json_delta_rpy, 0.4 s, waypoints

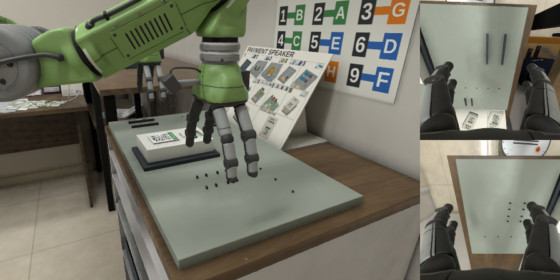R 459 -307 989, 0 0 -100, -8 100 0, 126, tips 18 -74 146, 18 74 146, -18 74 146, -18 -74 146. L 459 213 991, 0 0 -100, -5 100 0, 126, tips 19 74 147, 18 -74 147, -18 -74 147, -18 75 146. Base. Camera 272 -703 1184, 37 85 -36, 92 -40 1

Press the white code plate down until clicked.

{"done": true}
